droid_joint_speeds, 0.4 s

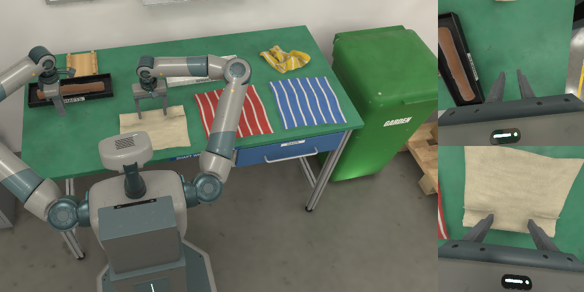R joints 125 30 -103 110 -61 85 -105, 509 -104 900, 0 0 -100, -1 100 0, 94. L joints 129 44 -100 103 -59 100 -30, 527 243 980, 0 0 -100, -100 0 0, 32. Torso joints 443. Base. Camera -653 -50 2195, 58 -18 -80, -23 -97 5

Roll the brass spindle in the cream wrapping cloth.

[-0.03, 0.00, -0.06, 0.05, -0.05, -0.08, 0.02, 0.26, 0.00, 0.00, 0.00, 0.00, 0.00, 0.00, 0.00, 0.75, 0.000, 0.000, 0.000, 0.000]
